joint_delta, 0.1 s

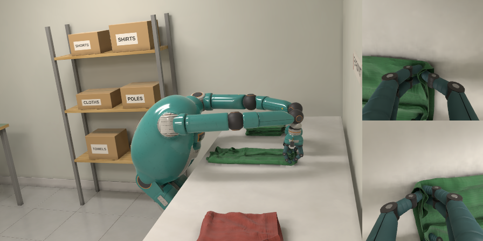R joints 121 24 -89 28 -73 91 29, 660 -70 18, -11 0 -99, -99 0 11, 0, tips 0 -7 143, 12 7 145, -12 8 145. L joints 117 27 -76 38 -86 94 36, 651 69 18, -10 1 -99, 99 0 -10, 0, tips 0 6 142, 12 -8 145, -12 -8 144. Torso joints 359. Base. Camera 833 -1964 809, -35 90 -27, 94 34 -11

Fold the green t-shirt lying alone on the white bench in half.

R504517500536499495519500t500520489i500484492m500483492 L501513502524502501512501t500482490i500516492m500515493 B500500500
